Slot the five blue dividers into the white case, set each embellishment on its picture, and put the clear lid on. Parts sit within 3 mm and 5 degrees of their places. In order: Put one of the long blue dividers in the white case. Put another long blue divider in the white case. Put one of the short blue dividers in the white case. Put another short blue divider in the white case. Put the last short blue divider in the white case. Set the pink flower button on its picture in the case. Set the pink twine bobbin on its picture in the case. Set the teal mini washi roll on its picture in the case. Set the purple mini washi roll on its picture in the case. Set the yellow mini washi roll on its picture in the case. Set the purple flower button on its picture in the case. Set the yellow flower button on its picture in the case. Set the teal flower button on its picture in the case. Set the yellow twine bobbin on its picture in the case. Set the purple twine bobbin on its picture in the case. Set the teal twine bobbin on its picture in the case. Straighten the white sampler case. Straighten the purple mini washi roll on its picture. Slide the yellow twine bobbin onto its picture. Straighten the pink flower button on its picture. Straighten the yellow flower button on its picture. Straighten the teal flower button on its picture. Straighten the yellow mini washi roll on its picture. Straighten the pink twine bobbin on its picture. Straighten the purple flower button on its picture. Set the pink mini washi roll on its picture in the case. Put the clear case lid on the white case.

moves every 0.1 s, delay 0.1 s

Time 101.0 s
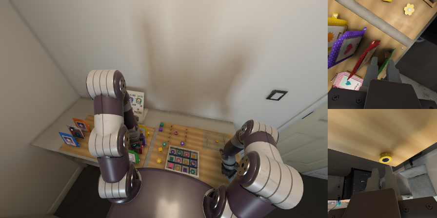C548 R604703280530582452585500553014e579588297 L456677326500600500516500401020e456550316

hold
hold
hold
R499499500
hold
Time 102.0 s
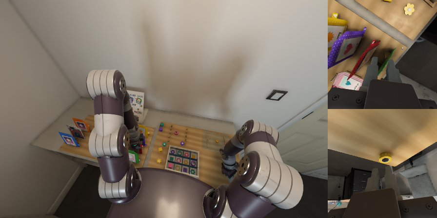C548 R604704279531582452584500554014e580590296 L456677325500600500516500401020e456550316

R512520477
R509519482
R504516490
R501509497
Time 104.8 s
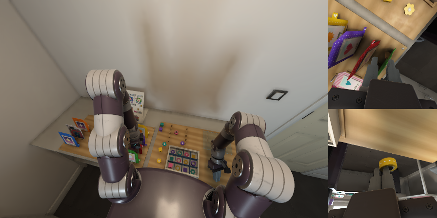C548 R571698283502581442596514523005e565583306 L456676325500600500516500401020e456549316

R444501517500515508500
R445501518500515508500
R444501518500515508500
R444501519500514507500
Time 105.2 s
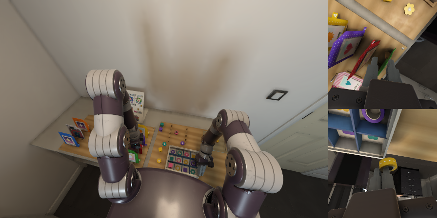C548 R549698290483580442597523503005e556585309 L456676325500600500516500401020e456549316

R445500519501514507500
R450500517501514507500
R456500514501512507500
R468500511501508505500
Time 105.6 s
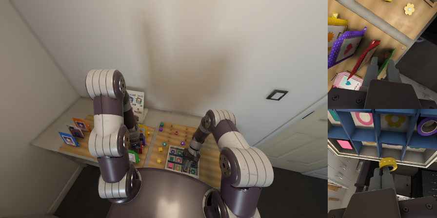C548 R527699298467578447594530485005e547587311 L456676325500600500516500401020e456549316

R480500507501505503500
R491500503
R497500500500501501500
hold
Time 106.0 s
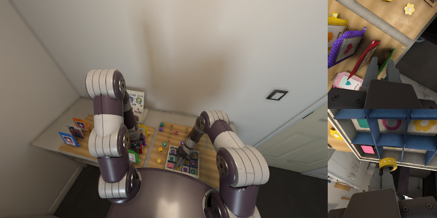C548 R520699301461577450592534480005e545588311 L456676325500600500516500401020e456549316

hold
hold
hold
R501499498
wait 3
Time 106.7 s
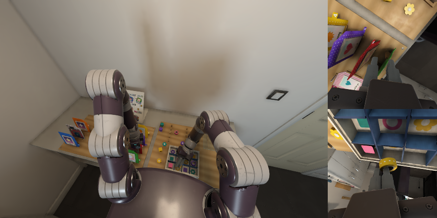C548 R520699300460577450592534480005e545588311 L456676325500600500516500401020e456549316

R501501498
R502503497
R502506497
R502509498
R501515499
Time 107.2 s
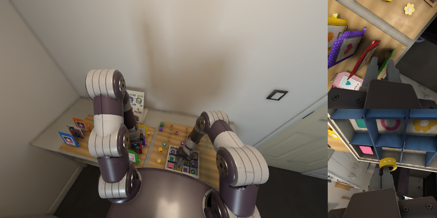C548 R520700300460577450592534480005e545589311 L456676325500600500516500401020e456549316

R500520500
R499519500
R499513500
R500508499
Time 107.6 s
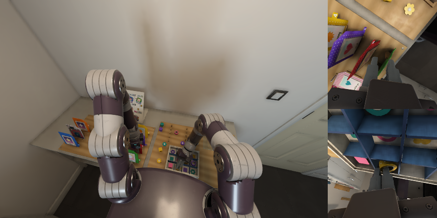C548 R520708300460577450592534480005e545597313 L456676325500600500516500401020e456549315

R500504499
hold
hold
hold
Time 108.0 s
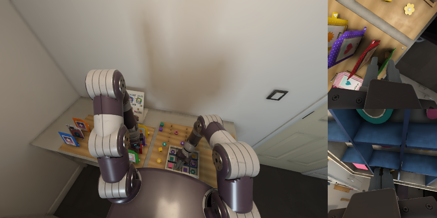C548 R520710300460577450592534480005e545598314 L456676325500600500516500401020e456549316

R500499499500500500510
R500499499500500500505
hold
hold
R500493499
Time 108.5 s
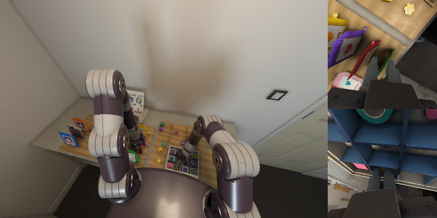C548 R520710300460577450592534480010e545598314 L456676325500600500516500401020e456549316

R500481499
R501473500501503499507
R501472503503508498500
R502478509504513496500
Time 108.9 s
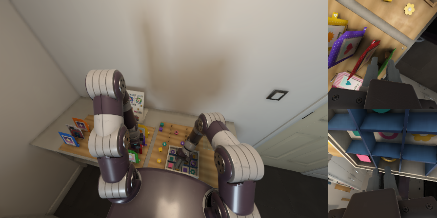C548 R520702300460578452592533477017e546588310 L456676325500600500516500401020e456549315

R503487515505516494500
R505495520505517494500
R506501522505518493500
R506503523505518493500
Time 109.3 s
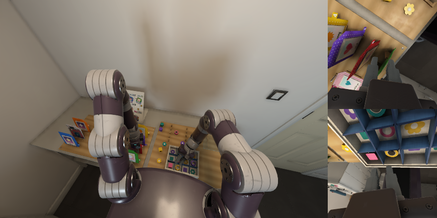C548 R522698308457584468587528459017e548582307 L456676326500600500516500401020e456550316

R506503523505518493500
R507503523504518492500
R507503522504518492500
R507503522503517492500
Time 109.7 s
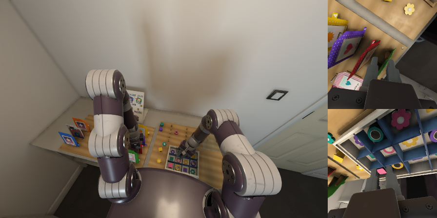C548 R524700318461591484576522439017e548581307 L456676325500600500516500401020e456549316

R507503522503517491500
R507503522502518491500
R507503521502518491500
R508503520501518491500
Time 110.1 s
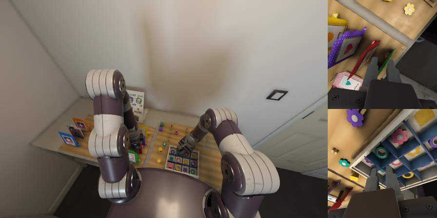C548 R527701327470595496560516422017e546580308 L456676325500600500516500401020e456549316

R508503521500518491500
R508503521500517492500
R507503520500518492500
R508502519499518491500
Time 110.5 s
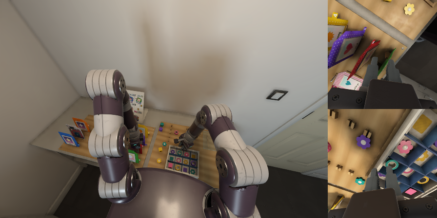C548 R530703336482598502540509409017e543580314 L456676325500600500516500401020e456549316

R508502519498518491500
R507502519497517492500
R506502517497516493500
R506501514498514494500
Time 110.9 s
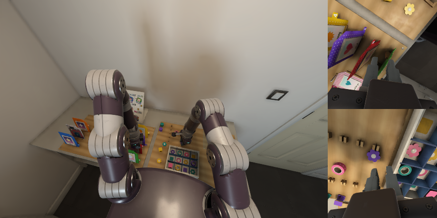C548 R533704343493600502519503402017e540581319 L456676325500600500516500401020e456549315

R505500509499510495500
R504499505500505497500
hold
hold
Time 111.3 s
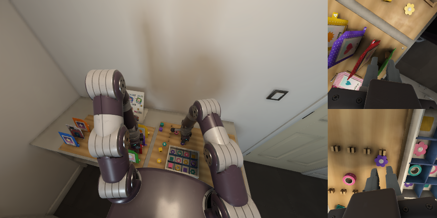C548 R535705348500600500505500400017e539583321 L456676325500600500516500401020e456549315

hold
R500504499
R499511499
R499519499
R500524499
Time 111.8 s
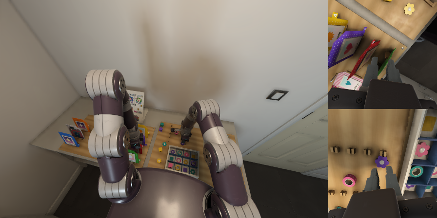C548 R534707348500600500505500400017e539585322 L456676325500600500516500401020e456549315

R500522499
R500515499
R500507499
R501503499
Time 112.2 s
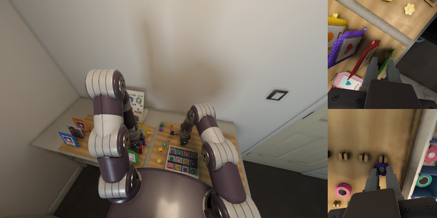C548 R534716348500600500505500400017e538594324 L456676325500600500516500401020e456549315

hold
R501501499500500500483
hold
hold
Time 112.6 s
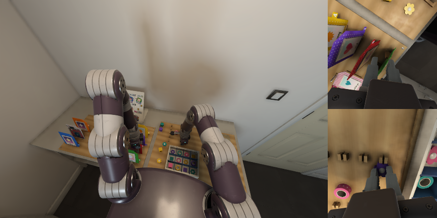C548 R534716349500600500505500400010e538594324 L456676325500600500516500401020e456550316

hold
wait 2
R501495499
R501487499
R500473499500501500500
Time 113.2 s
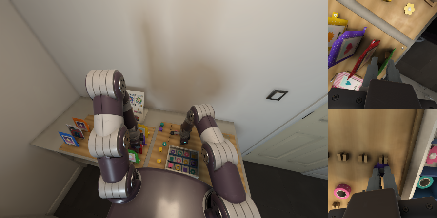C548 R534716348500600500505500400010e538593324 L456676325500600500516500401020e456549316

R498464497500502500500
R489467489500508500500
R479477481500515500500
R471491475499518501500
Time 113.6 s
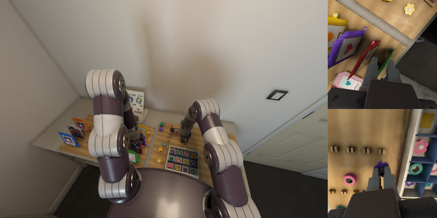C548 R531703346501600501497501400010e535580318 L456676325500600500516500401020e456549315

R468501473499518501500
R469505473500517500500
R472505475500515500500
R480503481500511501500
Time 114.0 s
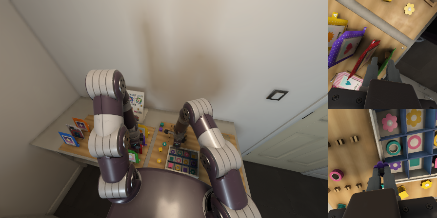C548 R520703336501600500474501403010e527579315 L456676325500600500516500401020e456549315

R488502488500506501500
R495501494
R499500497
hold
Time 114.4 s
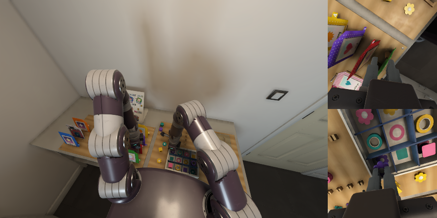C548 R514704331500600500464500407010e522580313 L456676325500600500516500401020e457549316

hold
R500503499500499500500
R500508499500498500500
R501517499500498500500
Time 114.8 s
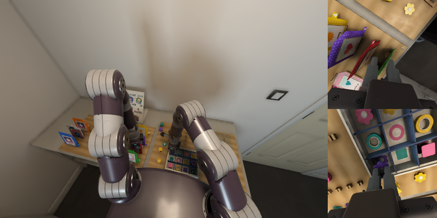C548 R514705331500600500465500406010e521581314 L456676325500600500516500401020e456549316

R501524499
R501522499
R500515499
R500508499
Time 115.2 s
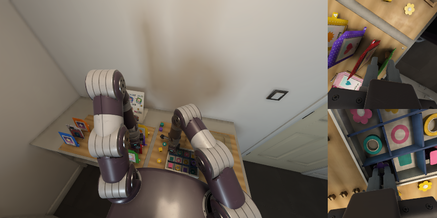C548 R514713331500600500466500406010e520588316 L456676325500600500516500401020e456549315

R501503499
R501501499
hold
hold
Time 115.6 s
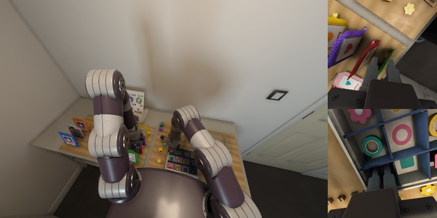C548 R514715331500600500467500406010e520590317 L456676325500600500516500401020e456549316

R501500499500500500510
R501500499500500500503
R501492499
R500477499
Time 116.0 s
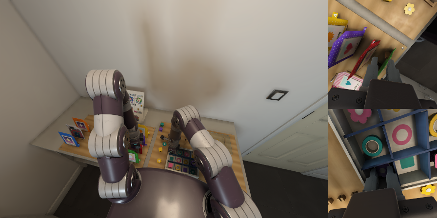C548 R514715331500600500466500406013e520590317 L456676325500600500516500401020e456550316

R506464499500497500506 L504499497500499500500
R516458499500493500500 L510500495500498500500
R531463499500489500500 L522502491500495500500
R546474499500486500500 L535503487500492500500
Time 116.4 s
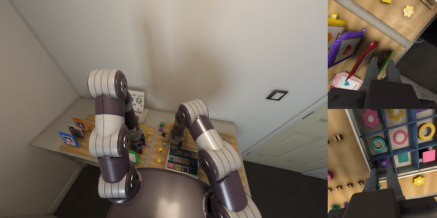C548 R520699331500600500475500403019e527575313 L460677324500600499519499402020e461550316

R556483499500485500500 L545507485500489500500
R558486499500484500500 L549514484500488499500
R557485499499484499500e542486502 L545524484500487499500e537525486
R557485499499484499500e524491503 L537535486500487499500e533536490
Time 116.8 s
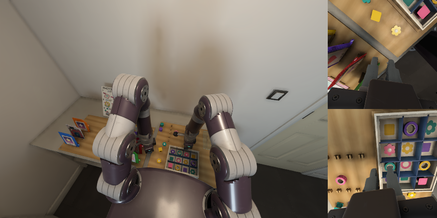C548 R542692332499600500497500400019e544568313 L478683318499600500535500406020e477556313

R557486499500485499500 L527543488500487499500e533544506
R557486500500485500500 L520544492500488499500
R558486499500484499500 L514538494500491499500
R558485499500484499500 L508527496500494499500
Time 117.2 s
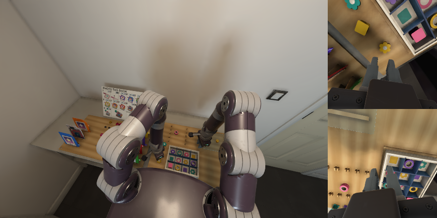C548 R563688332499600500517500401019e558565311 L487700314499600499549500413020e488570316

R556485499500485499500 L503514497500496499500
R555485499500485499500 L500505498
R556484499500484498500
R556485499500484498500
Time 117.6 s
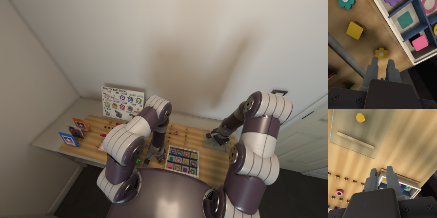C548 R589681332499600501541501409019e576561303 L488706314499600499553499415020e491578318

R554486499500485499500
R551487499499486499500
R541489499499489499500
R528492499500492499500
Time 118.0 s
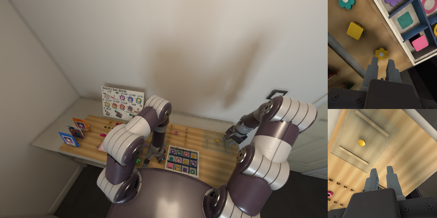C548 R609676332499600500558500419019e586562299 L488706314500600499553500415020e491578318

R515495499
R505497499500498499500
hold
hold
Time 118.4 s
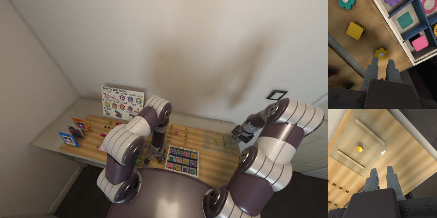C548 R613675332500600500562500421019e587563298 L488705314500600499553500415020e491578318

hold
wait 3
R498498500
hold
hold
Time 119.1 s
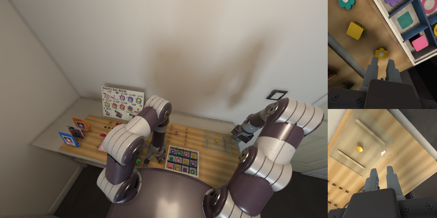C548 R613675332500600500562500421019e587563298 L488706314499600499553500415020e491578318

hold
L499504499
L499510499
L498519500501500499500
R499499499 L498524500
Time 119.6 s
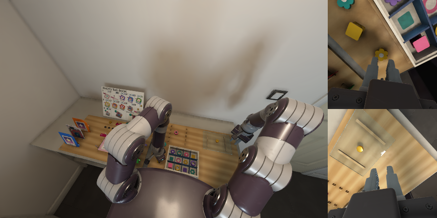C548 R613675332500600500562500421019e587563298 L488709314500600499553500415020e492583320

L498521500
L498514499
L498507499
L499503499
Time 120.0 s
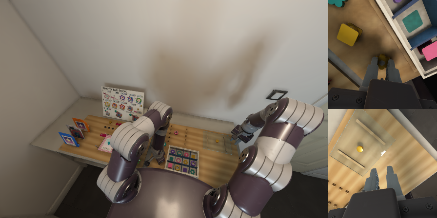C548 R613675332500600500562500421019e587563298 L488716314500600500553500415020e493590322

hold
L499501499500499500480
hold
hold
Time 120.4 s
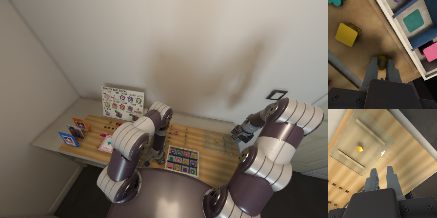C548 R613675332500600500562500421019e587563298 L488717314500600500554500416012e493590323

hold
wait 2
L499494499
L499486499
L500471500
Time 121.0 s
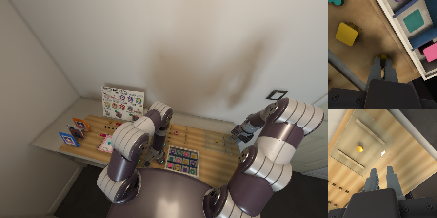C548 R613675332500600500562500421019e587563298 L487715314500600500554500416010e492588321

L504461499
L522468497500498500500
L541482497500496500500
L553494497499495500500
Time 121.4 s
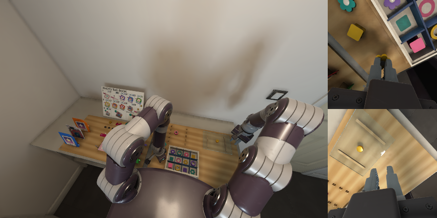C548 R613675332500600500562500421019e588563298 L494703314500600501556501417010e497575313

L557500497499495499500
L557503498500495499500
L555504497500495499500
L554504496500496499500
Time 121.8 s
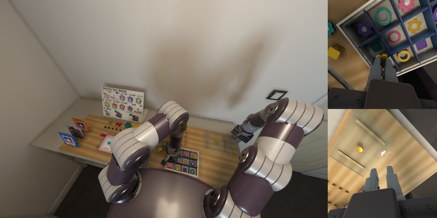C548 R613675332500600500562500421019e587563298 L517703313500600500562500421010e509577305

L550503496500496499500
L537502497500497499500
L523501498
L510500499500499499500
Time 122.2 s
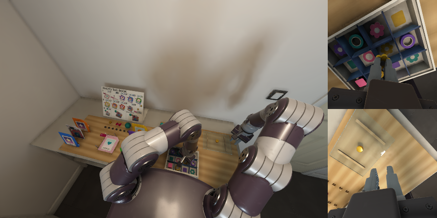C548 R613675332500600500562500421019e587563298 L535704312500600500565500424010e515581301

hold
hold
L499499499
L499499499500499500500
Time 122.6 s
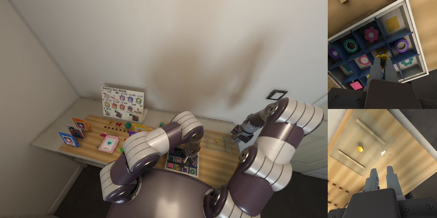C548 R613675332500600500562500421019e587563298 L537705312500600500566500425010e516581301

L499500499500493500500
L498501500500487500500
L498501500500484500500
L498501500500483500500
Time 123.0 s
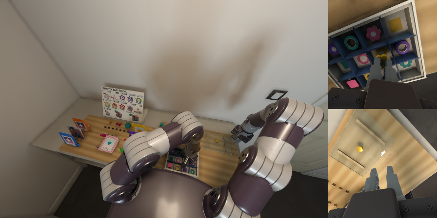C548 R613675332500600500562500421019e587563298 L536705312500600500575500434010e516581301

L498502499500489500500
L498505499
L499515499
L499523499
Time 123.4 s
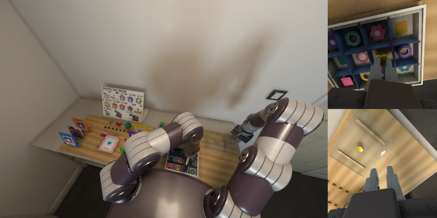C548 R613675332500600500562500421019e587563298 L536708312500600500583500444010e517585301

L499521499
L498515499
L499508500
L499504500
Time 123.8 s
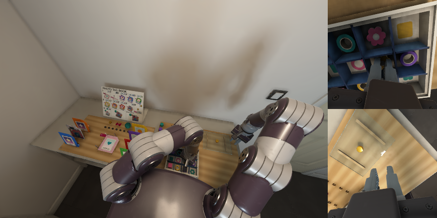C548 R613675332500600500562500421019e587563298 L536715312500600500583500444010e519590302

L499501499
hold
hold
hold
L499499500500500500510
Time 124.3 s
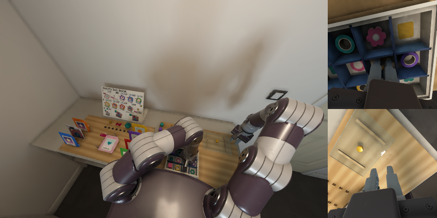C548 R613675332500600500562500421019e587563298 L536716312500600500583500444010e519591302

L499499500500500500503
L499491499
L499477499
L494466503500499499506
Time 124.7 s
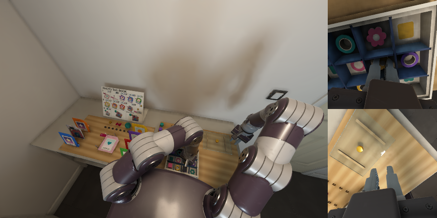C548 R613675332500600500562500421019e587563298 L536714312500600500583500444013e518587302

L486465511
L476475520500498500500
L466489530500497501500
L459501535500496501500
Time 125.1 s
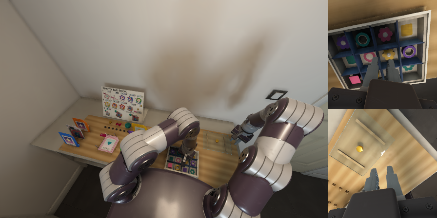C548 R613675332500600500562500421019e587563298 L529702318501600500584499445019e509578307

L457504537500496500500
L458505536501497500500
L458505535501497501500
L459505534501497501500
